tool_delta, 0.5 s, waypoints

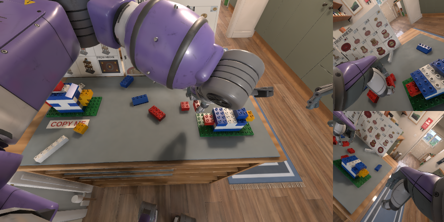R 406 275 186, 0 100 0, -23 0 97, 40, tips 15 19 124, 23 74 125, 6 75 125, -10 40 66. L 100 331 257, 0 100 0, 12 0 -99, 15, tips 15 -27 124, 16 -68 125, 6 -45 63, -10 -43 56. Base. Head 15 55. Camera 436, 0 82 57, 100 0 0

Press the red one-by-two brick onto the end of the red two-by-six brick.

R500500500500500500501t500500500i500500500m500500500r500500500 L539526510499501511486t501483496i501517496m500500500r500500500 B500500500
